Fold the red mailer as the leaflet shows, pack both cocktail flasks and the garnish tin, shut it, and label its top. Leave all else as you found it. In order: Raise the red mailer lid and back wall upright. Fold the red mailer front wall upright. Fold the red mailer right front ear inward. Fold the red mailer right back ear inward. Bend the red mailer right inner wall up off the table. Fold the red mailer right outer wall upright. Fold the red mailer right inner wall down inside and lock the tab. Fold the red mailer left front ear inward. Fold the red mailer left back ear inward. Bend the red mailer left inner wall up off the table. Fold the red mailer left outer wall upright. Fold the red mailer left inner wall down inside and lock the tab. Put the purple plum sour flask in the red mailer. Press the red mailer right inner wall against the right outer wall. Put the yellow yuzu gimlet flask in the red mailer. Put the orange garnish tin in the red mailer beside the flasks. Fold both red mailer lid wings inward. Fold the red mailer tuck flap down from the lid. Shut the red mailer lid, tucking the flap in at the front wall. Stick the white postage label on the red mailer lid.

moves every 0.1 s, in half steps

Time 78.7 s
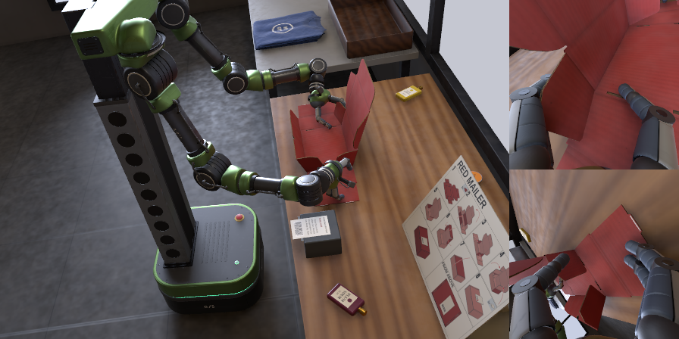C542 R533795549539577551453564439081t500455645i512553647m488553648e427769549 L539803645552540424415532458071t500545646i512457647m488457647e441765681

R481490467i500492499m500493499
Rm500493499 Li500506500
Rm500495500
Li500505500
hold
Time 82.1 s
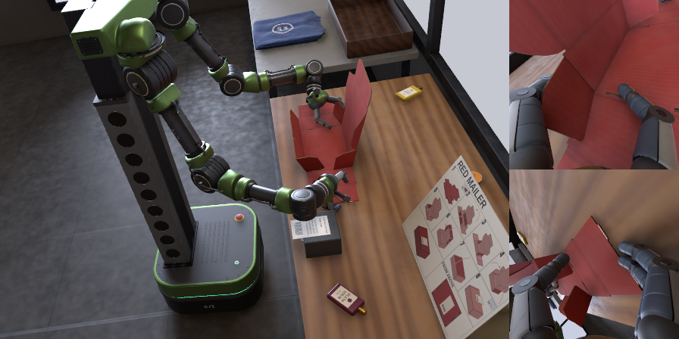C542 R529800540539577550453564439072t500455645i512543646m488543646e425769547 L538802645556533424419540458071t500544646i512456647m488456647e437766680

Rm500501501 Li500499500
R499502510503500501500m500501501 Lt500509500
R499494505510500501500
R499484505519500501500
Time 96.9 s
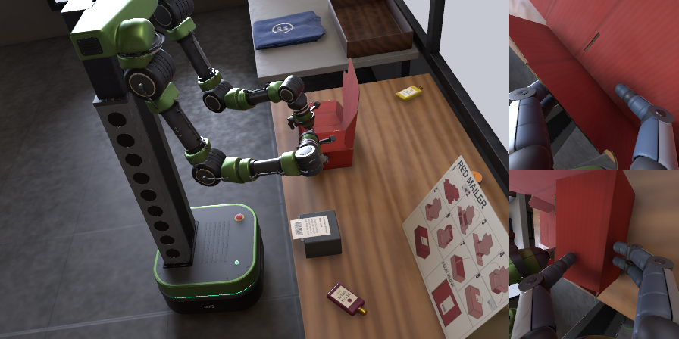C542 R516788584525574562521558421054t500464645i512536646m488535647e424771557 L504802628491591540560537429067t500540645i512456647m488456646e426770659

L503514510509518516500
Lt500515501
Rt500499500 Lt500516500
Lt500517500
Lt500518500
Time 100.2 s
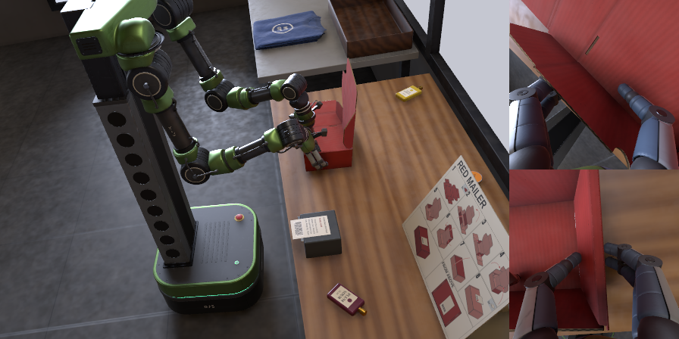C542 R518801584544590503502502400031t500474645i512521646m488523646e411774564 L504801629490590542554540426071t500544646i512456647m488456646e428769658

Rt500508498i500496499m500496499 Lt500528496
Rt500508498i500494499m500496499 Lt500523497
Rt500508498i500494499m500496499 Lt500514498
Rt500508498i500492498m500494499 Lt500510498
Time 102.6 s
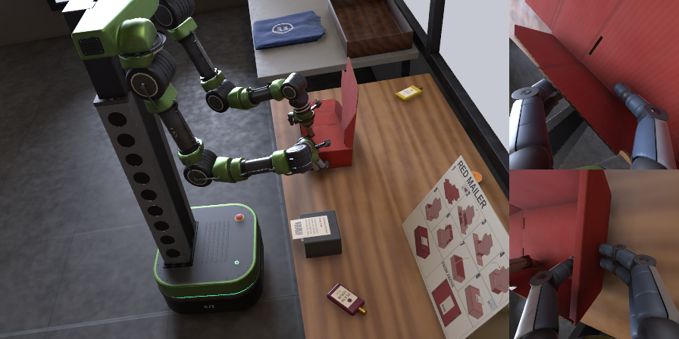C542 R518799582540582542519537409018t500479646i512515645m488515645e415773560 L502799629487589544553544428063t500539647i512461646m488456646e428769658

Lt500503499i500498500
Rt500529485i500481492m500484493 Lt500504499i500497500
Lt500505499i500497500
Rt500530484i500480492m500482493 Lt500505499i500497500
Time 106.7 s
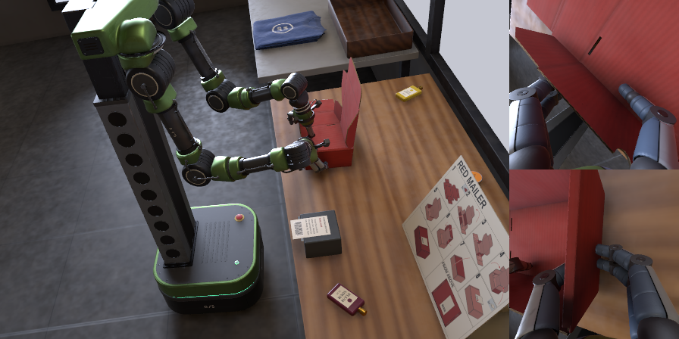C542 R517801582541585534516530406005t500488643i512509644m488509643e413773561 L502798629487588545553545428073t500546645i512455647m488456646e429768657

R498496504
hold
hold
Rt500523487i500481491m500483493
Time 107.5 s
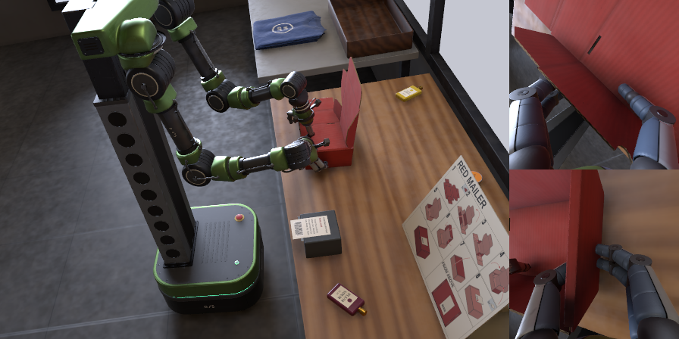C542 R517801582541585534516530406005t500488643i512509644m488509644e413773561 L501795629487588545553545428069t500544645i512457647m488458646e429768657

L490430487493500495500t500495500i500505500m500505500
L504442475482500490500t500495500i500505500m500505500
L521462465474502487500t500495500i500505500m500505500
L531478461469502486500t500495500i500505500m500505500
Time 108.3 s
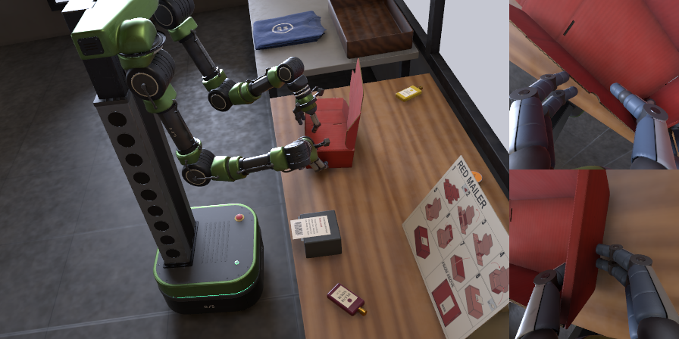C542 R518801582541585534515530406005t500487644i512510644m488508644e413773561 L510785616503599514557510418052t500532645i512456647m488469647e431768657

L537490457465502484500t500495500i500500499m500505500
R495500503500498500500i500479490m500486493 L537492457467502482500t500495500i500500499m500505500
R495502503493502500500 L539492459467502482500t500495500i500501500m500505500
R496502505487504501500 L540492458466502481500t500495500i500502501m500505500
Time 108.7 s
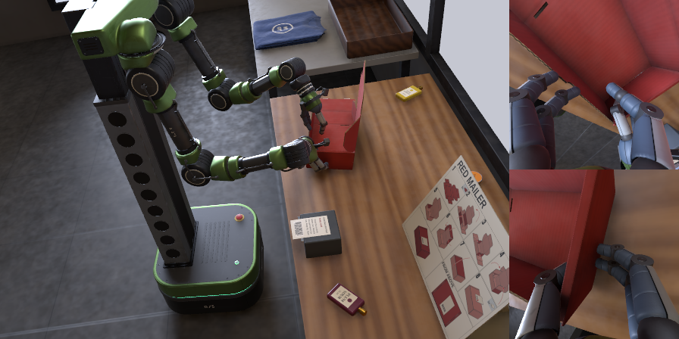C542 R518801581542586530513527405006t500487644i512512645m488508644e413773561 L517783608512599494557488418054t500526645i512440645m488470648e430768659

R495502507482506501500 L541492455464502482500t500495500i500504501m500501499
R494502510481504499500i500476488 L541494451461502481500t500495500i500506502m500503498
R494502513479504500500t500523485i500477490m500483491 L539496447461502481500t500495500i500508503m500501498
R495504515479506500500 L538498443461502481500t500495500i500511505m500497499
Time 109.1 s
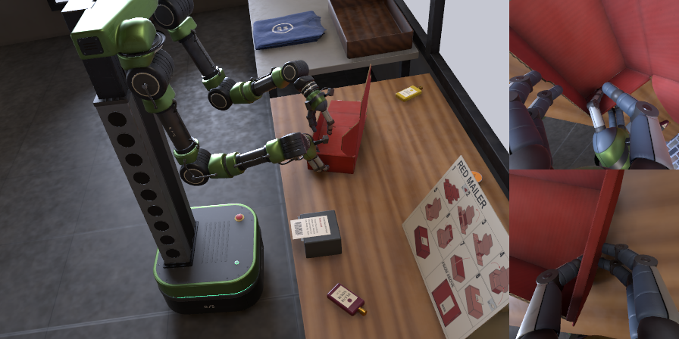C542 R518802581544589515506514401006t500492642i512518646m488512645e411774562 L525781602522594476553467422073t500520645i512418639m488442646e430768660

R494506517480506502500 L535502438461500481500t500495500i500515507m500499500
R495506519482506501500t500519488 L531508431462500483500t500495500i500518509m500505502
R497508518482504501500 L520518423470498488500t500495500i500522512m500510504
R498510520482504501500t500515490i500468487 L510528418475498494500t500495500i500525514m500514506
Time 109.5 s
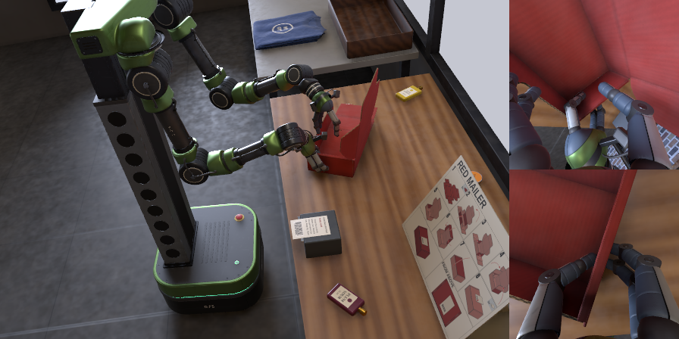C542 R518802581544590500499500400006t500497639i512524647m488516646e410774563 L531779594528589465549455425091t500514645i512400630m488412636e432767660

R499512522480506502500 L499538415t500495500i500527517m500518508
R500512512479508500500i500470488 L499540431t500495500m500514507
R496512505484506500500t500517490i500477490 L496526465t500495500
R498512504 L497526490t500495500
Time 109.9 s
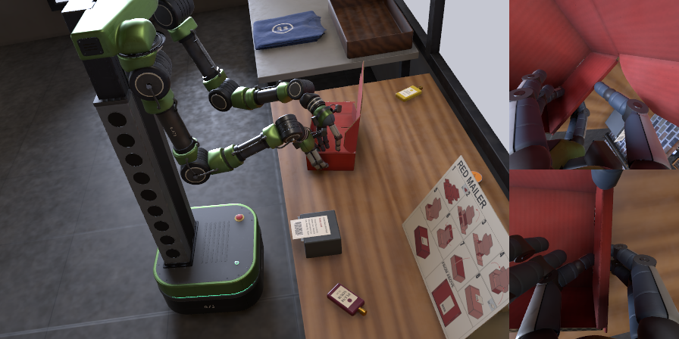C542 R518803583544589488495489401003t500495639i512517646m488513645e410774564 L531786582529586458549449429062t500508645i512426646m488432646e432767657

R497514502496502500500 L498528504496498498500t500496498i500506502m500507502
R497514502497502502500 L498530508t500485492i500517505m500519503
R497516502 L498538508t500489494i500512503m500514502
L498546508t500493497i500504501m500504500
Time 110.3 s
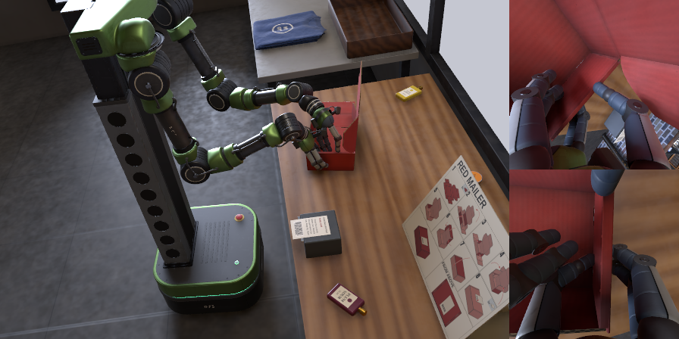C542 R518803583544588485494486401003t500495639i512517646m488513645e410774565 L531787582532584456548445432048t500507644i512438650m488446649e430768658

R497516502498500501500 L497546511t500497499i500495498m500495499
hold
Li500496499
hold
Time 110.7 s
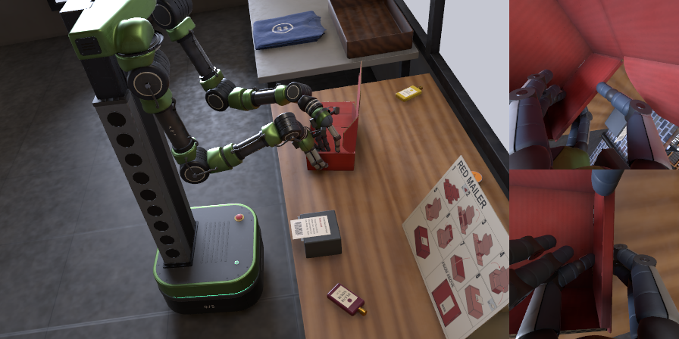C542 R518803583545588484494485401003t500495639i512517646m488513645e410774565 L530788583532583454548444432058t500512645i512432648m488441648e429768659

Rt500516491 Lm500499500
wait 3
R498512504505498504500t500511495i500483494m500485494
R498508504506498503500t500503499i500495499m500495499
R499506505509496504500t500499500i500501500m500501500
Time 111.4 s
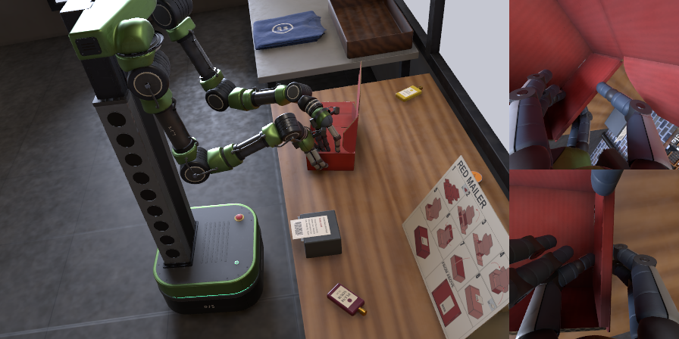C542 R518803583544589486495487401005t500494639i512518647m488515646e410774565 L530788583532583454548444432058t500512645i512432648m488440648e429769659

R499502505508496502500t500498500i500502500m500502500
R499498505508496502500t500496500i500502499m500502499
R500494504507496500500t500495501i500502499m500503499
R502492503507496500500t500489504i500503499m500506500
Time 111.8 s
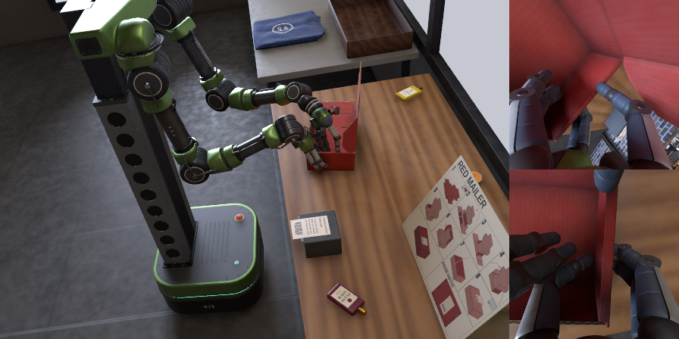C542 R517802584544589492497492400015t500490640i512523647m488520646e410774565 L530788583532583454548444432059t500512645i512432648m488440648e429769659

R504492502507496500500t500487505i500503499m500507500
Rt500488504
Rt500492503m500502501
R503502501t500495502
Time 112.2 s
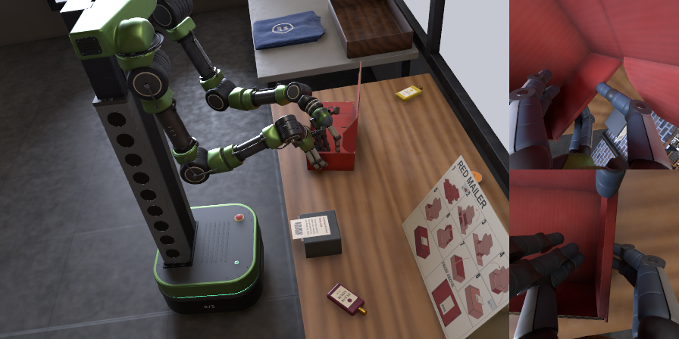C542 R517801584544590495499495400031t500478644i512526646m488525646e410774564 L530788583532583454548444432059t500512645i512432648m488440648e429769659

Ri500499500
Rm500499500
Rt500499500
hold
R503504498i500498501
R506506499
R508506498i500498500
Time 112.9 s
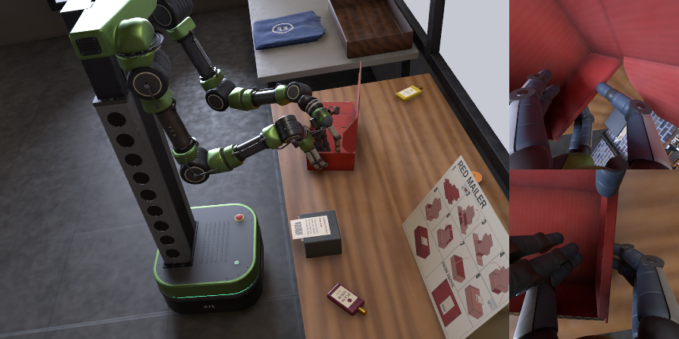C542 R517801584544590495499495400034t500475645i512525647m488525647e410774564 L530788583532583454548444432059t500512645i512432648m488440648e429769659

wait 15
Ri500498499
hold
hold
Ri500499499
hold
hold
Ri500499500
hold
hold
hold
Ri500498500
hold
hold
hold
hold
hold
hold
hold
Ri500499500
hold
hold
hold
hold
hold
hold
Ri500498500
hold
hold
hold
hold
hold
hold
hold
Ri500499500
hold
hold
hold
hold
hold
hold
Ri500499499
hold
hold
hold
hold
hold
hold
hold
hold
hold
Ri500498500
hold
hold
hold
hold
Ri500499500
hold
hold
hold
hold
hold
hold
hold
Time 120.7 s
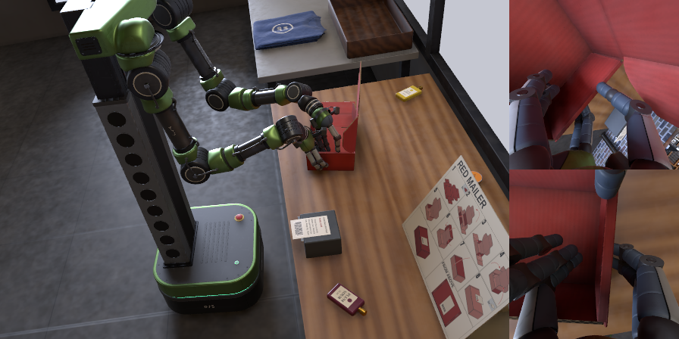C542 R518802584544590495499495400033t500475645i512525647m488525647e411774564 L530788583532583454548444432059t500512645i512432648m488440648e429769659

Rt500503500m500496500 L503510510
Rt500505500i500499500m500495500 L505478516t500501500i500505500m500503500
Ri500499500m500495500 L505444525t500517501i500515500m500510499
Rt500505500i500500499m500494500 L500414535t500530501i500517500m500514499
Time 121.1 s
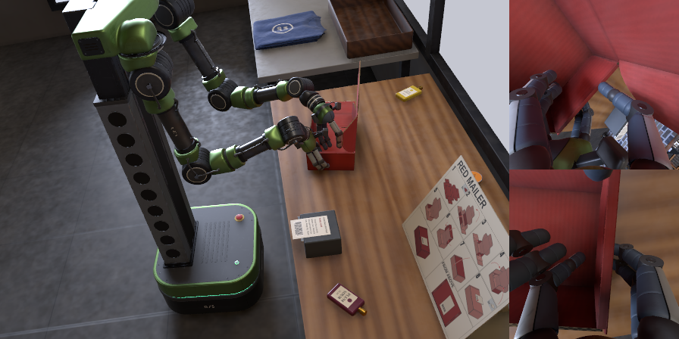C542 R519802584544590495499495400027t500479645i512524647m488520647e411774564 L531783586530585457549447431059t500520646i512442649m488446647e430768659

R497496499502500499500t500505500i500501500m500494500 L486400552t500531500i500517498m500512499
R500494496t500505500i500501500m500494500 L475402568i500511498
R500494493503500501500t500505500m500494499 L463422587t500509499
R499496491503498501500t500505500m500494499 L455444601
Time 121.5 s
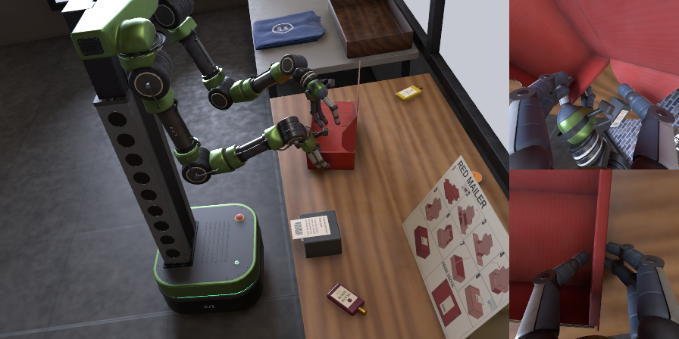C542 R519801583544590496499496400018t500485645i512525646m488514647e411774564 L527767599531585457549447431072t500545646i512456647m488455647e430768662

R497496490504496502500t500505500m500494500 L446464613504502500500
R496496489505496501500t500505500m500495500 L440480616508504498500
R496494486509496499500t500501500m500495500 L438500615516510495500
R496494486512496500500t500503498i500498499m500497498 L438520613522514494500
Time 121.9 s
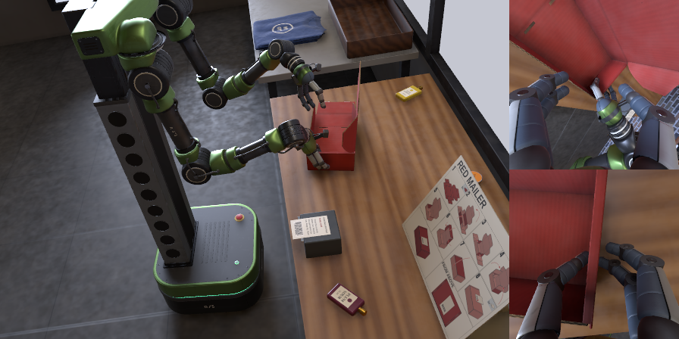C542 R519801581543590501501500400014t500487646i512525646m488510647e411774564 L517764620531587461546451426072t500545645i512456647m488455647e422772669

R497496488513494502500t500509495i500493498m500493496 L439536610528518493500
R498496489513494502500t500516492i500489497m500489494 L441546609532520491500
R498498492t500515493i500489497m500488495 L440550607533522490500
R497498495505496501500t500513494 L440550607533522490500
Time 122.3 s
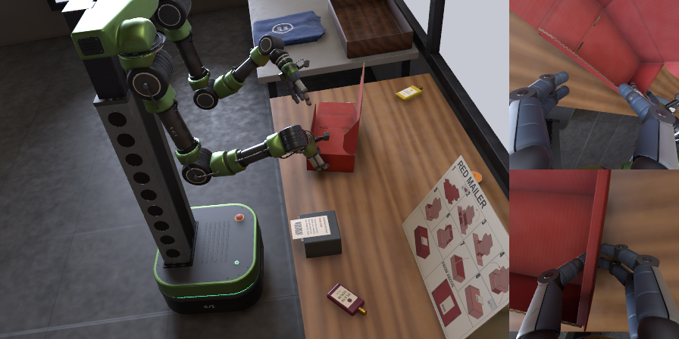C542 R518800579542590508504507400006t500491644i512516644m488511646e412773563 L507770637532591472535462415072t500545645i512456647m488455647e411774673

Ri500496499m500486494 L440550607533522490500
L442550606534522491500
L444548602533520492500
L448544593530518492500
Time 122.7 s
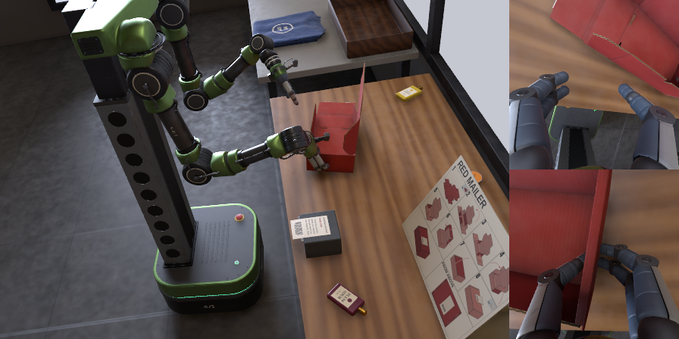C542 R518800579542591509506508400006t500490644i512516644m488510646e413773562 L496780659536593488520480404072t500545645i512456647m488455647e399775674

L462532566522514494500
L477518536
L490506515506502499500
hold
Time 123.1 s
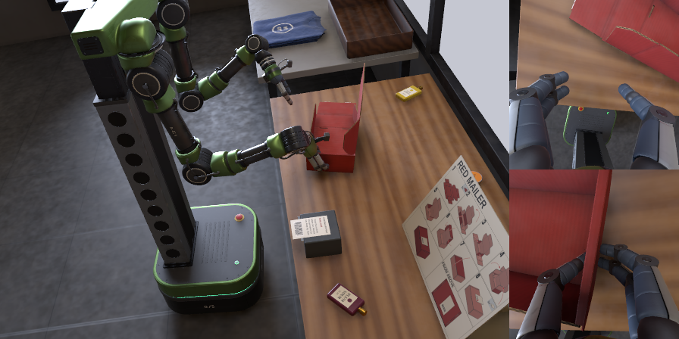C542 R518800579541591509505508400006t500490644i512516644m488510646e413773562 L492784666538592494515487402072t500545645i512456647m488455647e394774673

R498500501502500499500 L497500499
hold
hold
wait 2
R497496499
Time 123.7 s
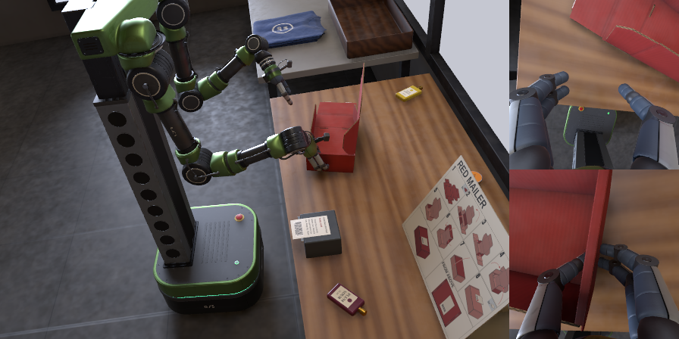C542 R518800579542590510506508400006t500490644i512516644m488510646e413773562 L492784665538592494515488402072t500545645i512456647m488455647e393774673

R496494500
hold
hold
R497498499
hold
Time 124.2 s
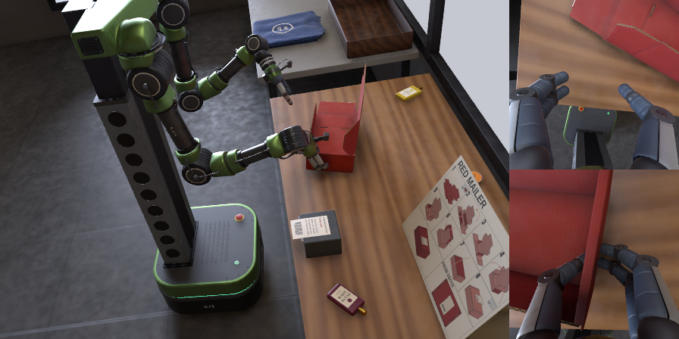C542 R518800579542590510505508400006t500490644i512516644m488510646e412773562 L492784666538592494515488402072t500545645i512456647m488455647e393774673

hold
R498498501500494500500
R499498503500488500500
R500498504502484499500
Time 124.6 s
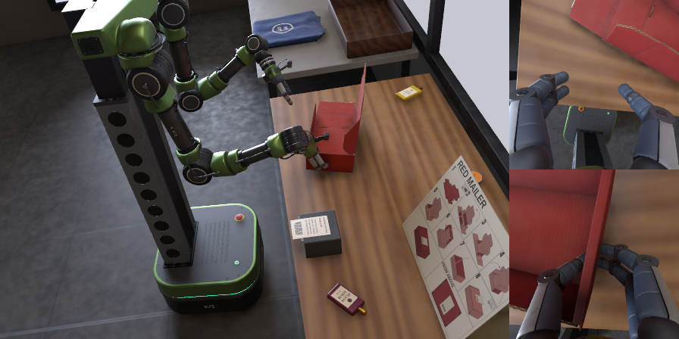C542 R518800580541590511510508401006t500490644i512516644m488510646e413773562 L492784666538592494515488402072t500545645i512456647m488455647e393774673

R500500504502484499500t500512495i500495498m500487495
R499500505502482499500
R499498505500482500500
R500496504500482500500
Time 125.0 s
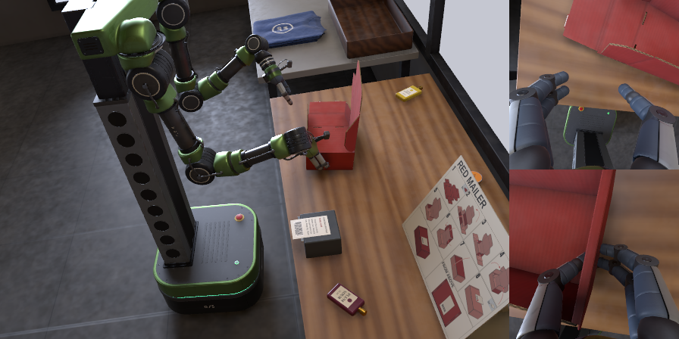C542 R518800581540590516521508402006t500490644i512516644m488510646e416773562 L492784665538592494515488402072t500545645i512456647m488455647e393774673

R500498504500484500500
hold
R498498501500494500500
hold
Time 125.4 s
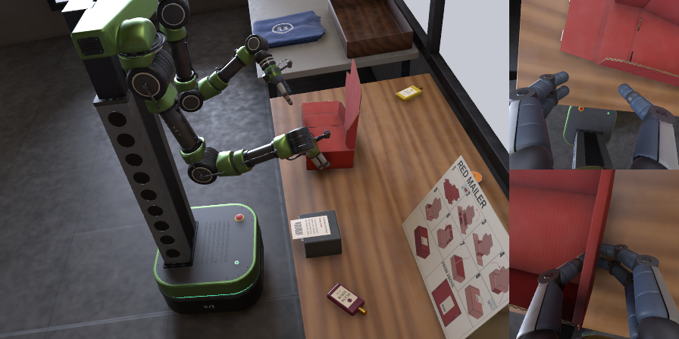C542 R518800581539590518527508404006t500490644i512516644m488510646e418772562 L492784665538592494515488402072t500545645i512456647m488455647e393774673

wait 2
Rt500506497i500498499m500494498
Rt500501500i500499500m500499500
Rt500498500i500501500m500501500
Rt500497500i500503500m500503500
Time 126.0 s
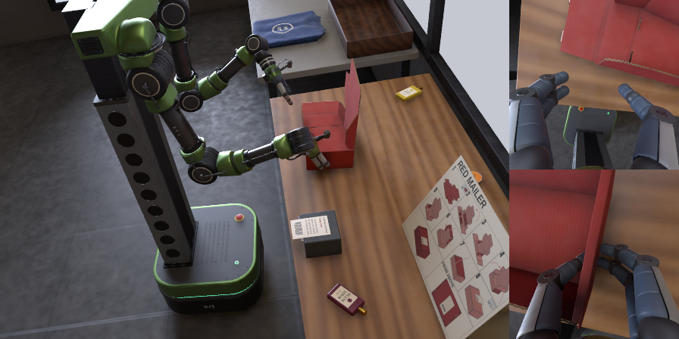C542 R518800581539590518527508404009t500488645i512517644m488511646e418772562 L492784665538592494515488402072t500545645i512456647m488455647e393774673

Rt500497500i500504500m500504500
Rt500489500i500509501m500511500
Rt500481500i500518502m500518500
Rt500477500i500523502m500522500
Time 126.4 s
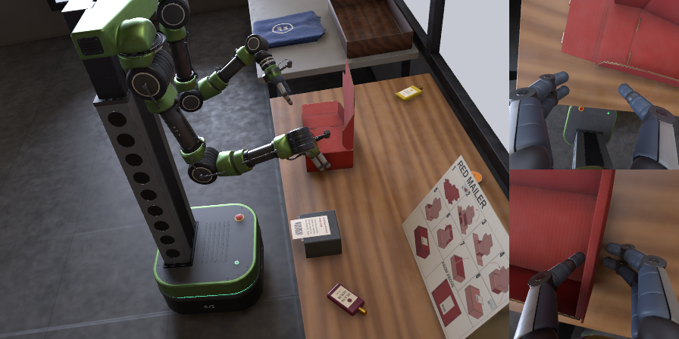C542 R518800581539590519527508404035t500474645i512529646m488524646e418772562 L492784666538592494515488402072t500545645i512456647m488455647e393774673

Ri500517501
Rt500491500i500507500m500510500
Ri500499500
hold
hold
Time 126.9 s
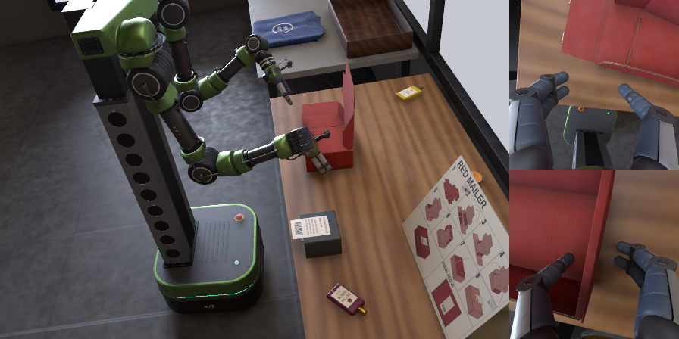C542 R518800581539590519527508404059t500462645i512539646m488537646e418772562 L492784666538592494515488402072t500545645i512456647m488455647e393774673

hold
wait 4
R496480500
R487446501
R480414502
